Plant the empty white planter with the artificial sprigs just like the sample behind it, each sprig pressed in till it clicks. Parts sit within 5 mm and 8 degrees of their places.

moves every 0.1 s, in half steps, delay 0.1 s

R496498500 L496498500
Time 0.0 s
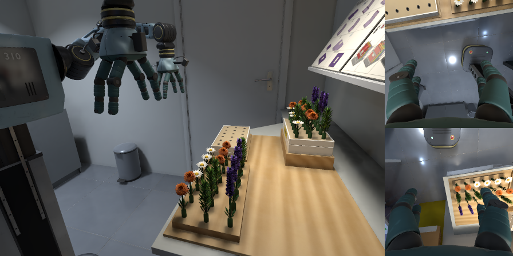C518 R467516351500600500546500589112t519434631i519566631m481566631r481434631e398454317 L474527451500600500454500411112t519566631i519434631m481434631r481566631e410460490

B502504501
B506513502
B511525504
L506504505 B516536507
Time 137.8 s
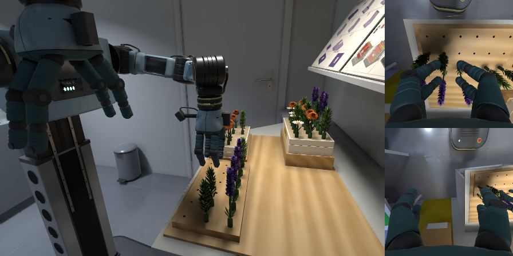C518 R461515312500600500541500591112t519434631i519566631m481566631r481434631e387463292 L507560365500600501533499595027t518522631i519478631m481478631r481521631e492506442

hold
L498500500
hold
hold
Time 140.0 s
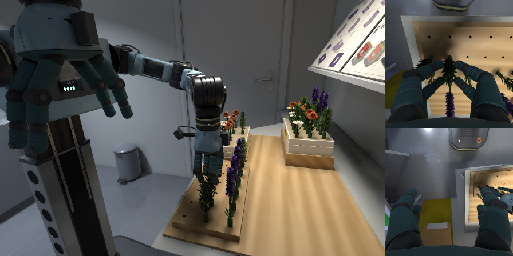C518 R461515312500600500541500591112t519434631i519566631m481566631r481434631e387463292 L506571362500600500533500595018t518517630i519483630m481484630r481518630e489511437

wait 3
L499500506
hold
hold
L499498504
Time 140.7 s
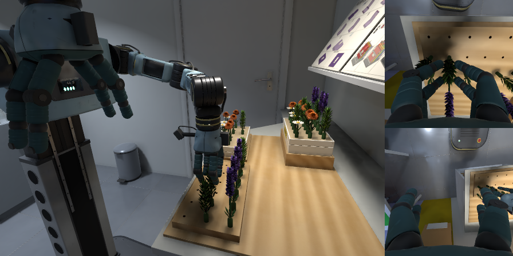C518 R461515312500600500541500591112t519434631i519566631m481566631r481434631e387463292 L506571363500600500533500595018t518517630i519483630m481484630r481518630e489511437

hold
hold
L499466504
L501436508e511466508
L513412534
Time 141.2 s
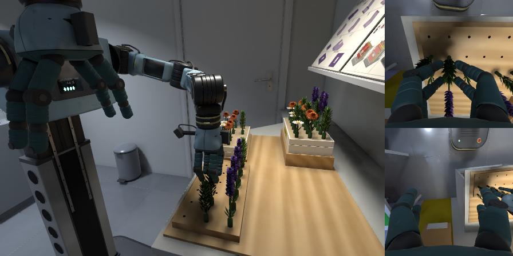C518 R461515312500600500541500591112t519434631i519566631m481566631r481434631e387463292 L507568363500600500533500595018t518517630i519483630m481484630r481518630e489511438

L527408565
L540418595t500495499i500508497m500508497r500492498
L549432615i500509497m500509497r500491498
L554446625t500494498m500510496r500490497
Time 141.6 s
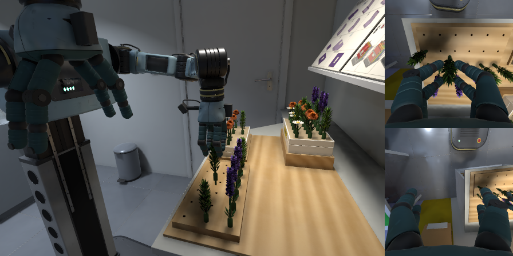C518 R461515312500600500541500591112t519434631i519566631m481566631r481434631e387463292 L511554373501600499533500595018t518517631i519483630m481484630r481518630e493505446

L557454632i500509497
L557462634t500494498
L558468636
L558472636e489482599
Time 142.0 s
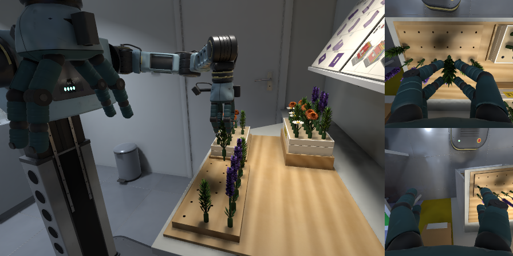C518 R461515312500600500541500591112t519434631i519566631m481566631r481434631e387463292 L521547394500600499533501595017t519517630i519484630m481485630r481517630e495502464

L558476636
L558480636
L558484636t500497499i500506498m500506498r500494498
L558488636m500507498
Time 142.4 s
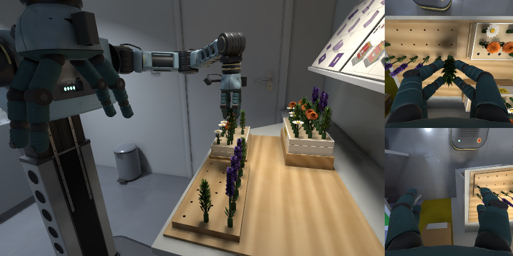C518 R461515312500600500541500591112t519434631i519566631m481566631r481434631e387463292 L531543416500600499533501595017t519517630i519484630m481485630r481517630e493500480

L557496634t500496499i500507497m500508497r500492497
L549510619t500495499i500509497m500509497r500491497
L540524595m500510497
L525540560i500507498m500508497r500492498
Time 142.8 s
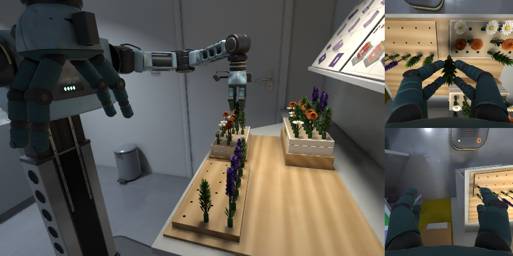C518 R461515313500600500541500591112t519434631i519566631m481566631r481434631e387463292 L540543437500600499533501594017t519517631i519484630m481485630r481517630e489499492

L512550530t500496499i500505498m500507497r500494498
L502540510t500497499m500506498
L498522502
hold
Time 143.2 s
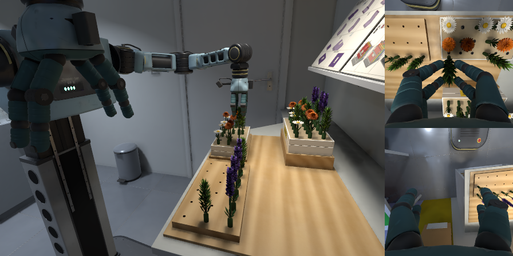C518 R462515313500600500541500591112t519434631i519566631m481566631r481434631e387463292 L542550443500600500533500595017t519517631i519484630m481485630r481518631e487501495

hold
hold
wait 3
L496498497
hold
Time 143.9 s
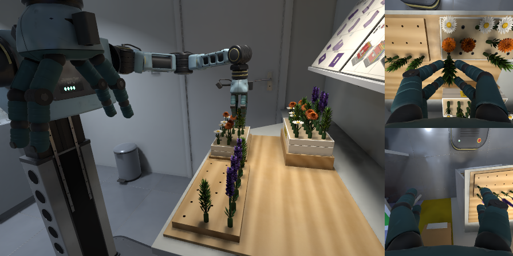C518 R462515313500600500541500591112t519434631i519566631m481566631r481434631e387463292 L542551442500600500533500595017t519517631i519484630m481484630r481518631e487501495

hold
L498498500
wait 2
L500518500e503498496
L500536500
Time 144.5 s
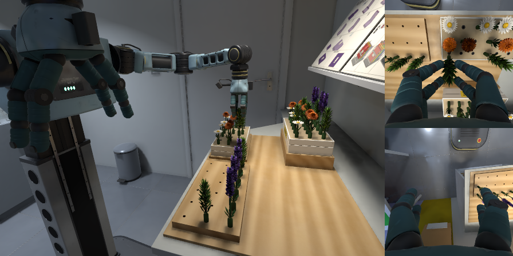C518 R462515313500600500541500591112t519434631i519566631m481566631r481434631e387463292 L542551442500600500533500595017t519517631i519484630m481484630r481518631e487501495

L500540502
L500532502
L498524502i501505499m501506498r501493498
L498518500
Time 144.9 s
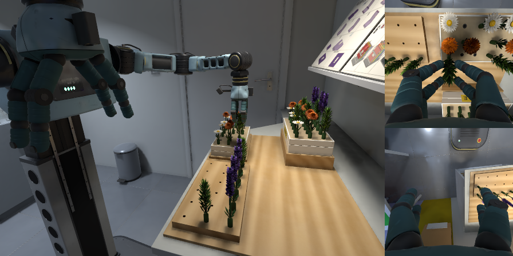C518 R462515313500600500541500591112t519434631i519566631m481566631r481434631e387463292 L543557442500600500533500595017t519517631i519484630m481484630r481518631e487502495

L498512500
L498506500
Li501506498m501506498r501493498
Li501506498m501506498r501493498
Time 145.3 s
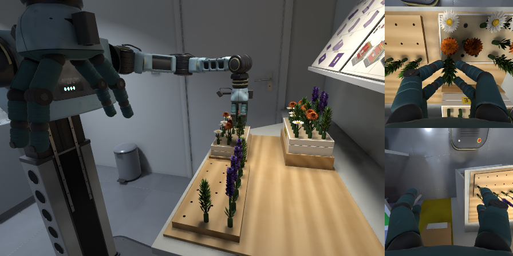C518 R461515313500600500541500591112t519434631i519566631m481566631r481434631e387463292 L543559442500600500533500595018t519517631i519483630m481484630r481517631e487503495

Li501505498m501506498r501493498
Li501505498m501506497r501493497
L498506502i501505499m501507498r501493498
L498520502i501505499m501507498r501493498
L498526502i501505499m501507498r501494498
L498526500i501506498m501507498r501493498
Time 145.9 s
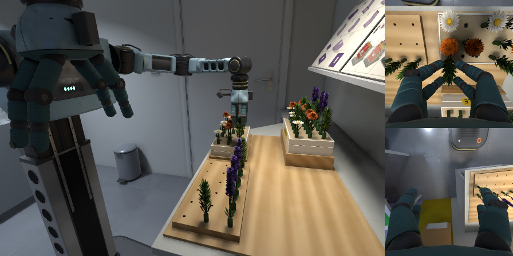C518 R461515313500600500541500591112t519434631i519566631m481566631r481434631e387463292 L543561442500600500533500595018t519517631i519483630m481484630r481517631e487503495

L498518500i501506498m501507498r501493498
Lt499496499i502506498m502507497r502493497
Lt499495499i502507498m502509497r502492497
Lt499494498i502508497m502509496r502490496
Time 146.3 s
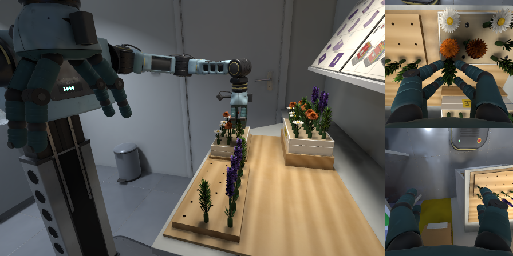C518 R461515312500600500541500591112t519434631i519566631m481566631r481434631e387463292 L542562442501600500532500595017t519518631i519484630m481484630r481518630e487504495

Li502508497m502510496r502490496
Li502508497m502510496r502490496
L500508502i502508498m502509497r502490497
L500500502i502508498m502509497r502490497
L500492502i502508498m502509497r502490497
Li502509497m502509497r502490497
L498492500i502509497m502510497r502490497
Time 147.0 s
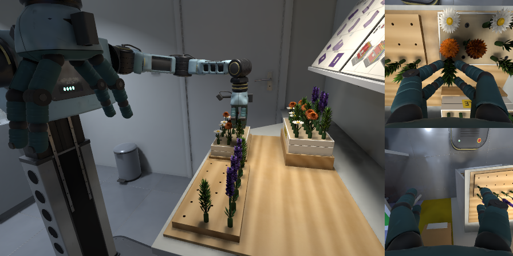C518 R461515312500600500541500591112t519434631i519566631m481566631r481434631e388463292 L542562442500600500532500595018t519517630i519483630m481484630r481517630e487504494

Li502509497m502510497r502490497
Li502509497m502511497r502490497
Li502509497m502511496r502490497
Li502509497m502510496r502490496
L498496500t500497499i501505498m501505498r501495498
L498498500t500499500i500499500m500499500r500499500
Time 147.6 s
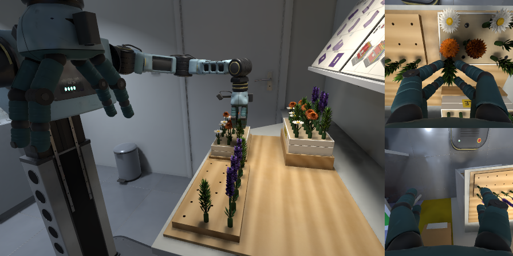C518 R462515313500600500541500591112t519434631i519566631m481566631r481434631e387463292 L543562442500600500532500595018t519518631i519483630m481484630r481518631e486504495

Lt500502500i500498500m500498500r500502500
L498500500t500503500i500498500m500498500r500502500
L498484500
L498454502i500499500m500499500
L496424499
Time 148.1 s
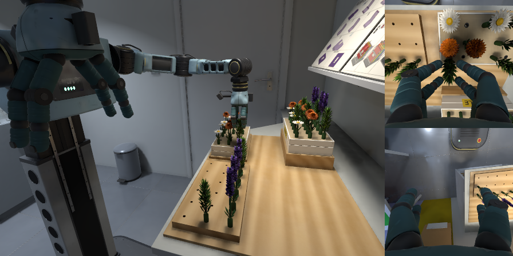C518 R462515313500600500541500591112t519434631i519566631m481566631r481434631e387463292 L543561442500600500533500595024t519521631i519481630m481482631r481520631e487504495

L493410495m500498500
L487416480i500499500m500497500r500501500
L480430459t500501500i500498500r500502500
L470450433
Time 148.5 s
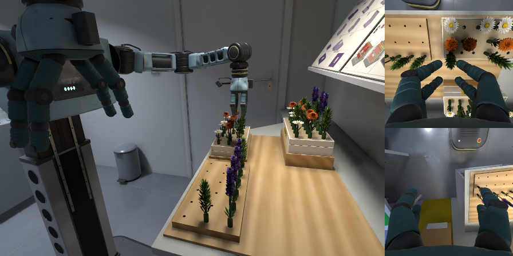C518 R461515313500600500541500591112t519434631i519566631m481566631r481434631e387463292 L542547440501600500533500595024t519521631i519480630m481480631r481520631e487500495

L459468411e523492453
L451482394e524494445
L445496382
L440506376
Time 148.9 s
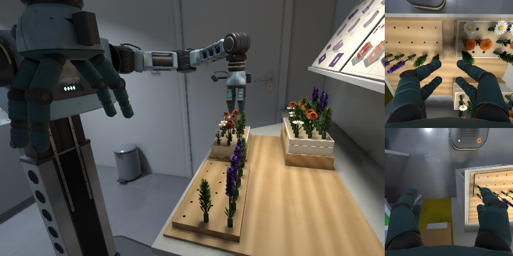C518 R462515313500600500541500591112t519434631i519566631m481566631r481434631e387463292 L536542426500600500532500595027t519522631i519479630m481479631r481522631e490499488

L438514371
L439522369i500499500
L439526369
L439530369
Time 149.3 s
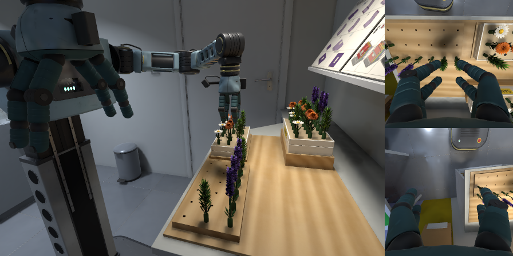C518 R461515312500600500541500591112t519434631i519566631m481566631r481434631e387463292 L526545404500600501532499595027t519522631i519478630m481479631r481522631e494500475

L439532369e502514395
L439534369e497508388
L440536372
L440538374
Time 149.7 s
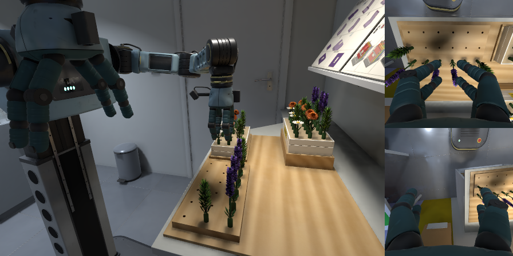C518 R461515312500600500541500591112t519434631i519566631m481566631r481434631e387463292 L516550382500600501532499595028t519522631i519478630m481479631r481522631e495502458

L442538376
L445536384
L449534393
L457530409
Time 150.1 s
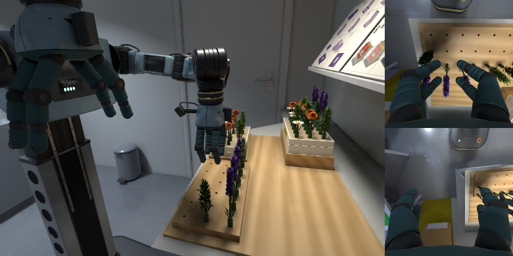C518 R461515312500600500541500591112t519434631i519566631m481566631r481434631e387463292 L507557362500600501532499595028t519522631i519478630m481479631r481522631e491504438

L464524428
L475516450
hold
L495504491
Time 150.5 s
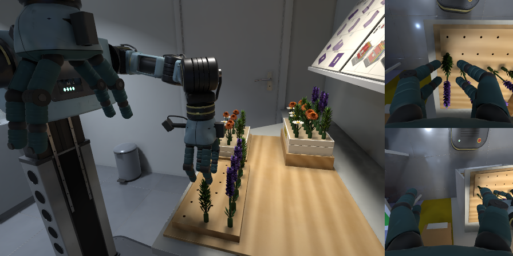C518 R461515312500600500541500591112t519434631i519566631m481566631r481434631e387463292 L502561350500600501533499595028t519522631i519478630m481479631r481522631e484505425

hold
hold
hold
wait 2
L499498506
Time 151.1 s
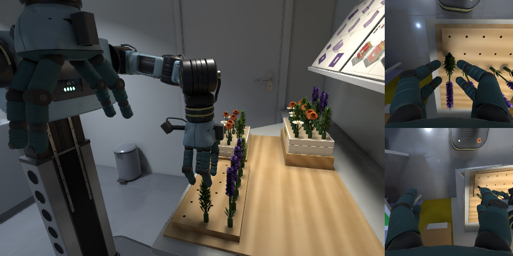C518 R461515312500600500541500591112t519434631i519566631m481566631r481434631e387463292 L502561349500600500533500595028t519522631i519478630m481479631r481522631e483506423

hold
L499498506
hold
hold
L499528504
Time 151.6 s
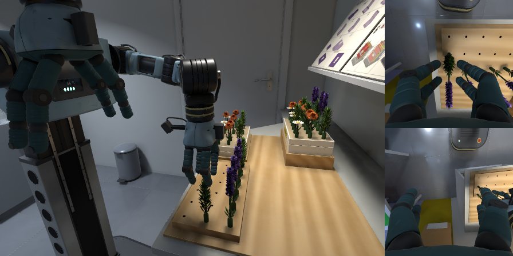C518 R461515312500600500541500591112t519434631i519566631m481566631r481434631e387463292 L502561349500600500533500595028t519522631i519478630m481479631r481522631e484506424

L499552504i500499500
L499558504t500497499i500504499m500505499r500495499
L500544502t500499500i500502500m500501500r500499500
L499526504t500497499i500504499m500504499r500496499
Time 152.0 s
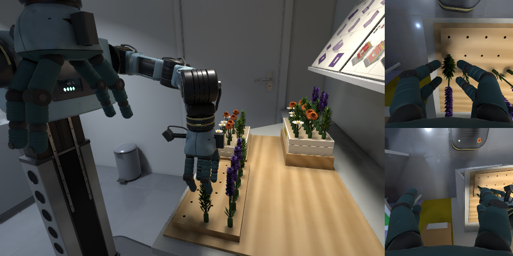C518 R461515312500600500541500591112t519434631i519566631m481566631r481434631e387463292 L502567349500600500533500595027t519521631i519478630m481479631r481521631e483508424

Lt500500501i500500501m500499501r500501501
Lt500498500i500503500m500504500r500497500
Lt500496499i500507498m500508498r500492498
Lt500494498i500510497m500511497r500489497
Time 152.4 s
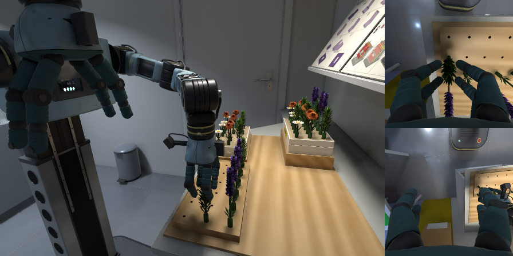C518 R461515312500600500541500591112t519434631i519566631m481566631r481434631e387463292 L502571349500600500533500595023t519520631i519480630m481481631r481519631e482510423

Lt500493498i500510497m500511497r500489497
hold
Li500508498
hold
hold
